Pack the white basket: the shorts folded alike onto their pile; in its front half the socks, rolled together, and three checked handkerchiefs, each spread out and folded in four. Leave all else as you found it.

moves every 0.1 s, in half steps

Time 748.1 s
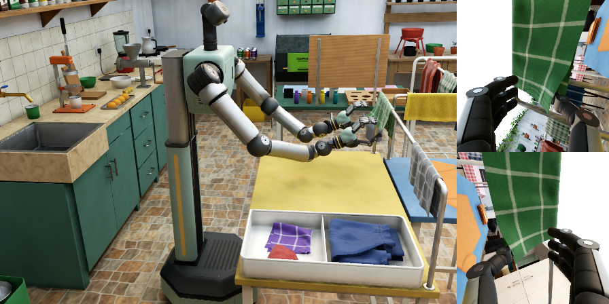C522 R651654699590459484460409507049t500465645i523532647m500532647r477533647e524660676 L658652753590459484540591492050t500535645i523468647m500467647r477467647e547661819

R496500501t500505500i500495500m500495500r500495500 Lt500495500i500505500m500505500r500505500
R494500499t500505500i500495500m500494500r500495500 L496500501t500495500i500505500m500505500r500505500
Rt500505500i500495500m500494500r500495500 Lt500495500i500505500m500505500r500505500
R497500500t500505500i500495500m500494500r500494500 L496500501t500495500i500505500m500505500r500505500
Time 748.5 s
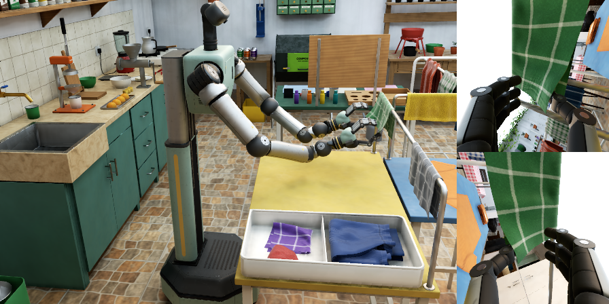C522 R650655698590459484460409507038t500470645i523527647m500526647r477527647e523661676 L658653753590459484540591492040t500530645i523473647m500473647r477473647e547661819

Rt500505500i500495500m500494500r500494500 L497500500t500494500i500505500m500505500r500505500
R497500500t500505500i500495500m500494500r500494500 L497502500t500494500i500505500m500505500r500505500
R497500500t500505500i500495500m500494500r500494500 Lt500494500i500505500m500505500r500505500
R498502501t500505500i500495500m500494500r500494500 L497502500t500494500i500505500m500505500r500505500
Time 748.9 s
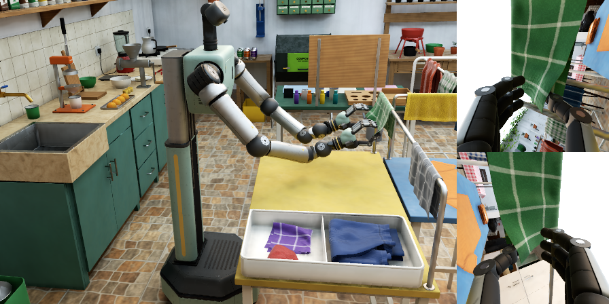C522 R651656698590459484460409507026t500476645i523521647m500519647r477520647e523661676 L658653753590459484540591492028t500524645i523479647m500478647r477478647e547662819

R498502501t500505500i500495500m500494500r500494500 L500502500501500502500t500494500i500505500m500505500r500505500
R500500500501500502500t500505500i500495500m500494500r500494500 L500502500t500494500i500505500m500505500r500505500
R500500500t500505500i500495500m500494500r500494500 L500500500t500494500i500505500m500505500r500505500
R500500500t500505500i500495500m500494500r500494500 L500500500t500494500i500505500m500505500r500505500
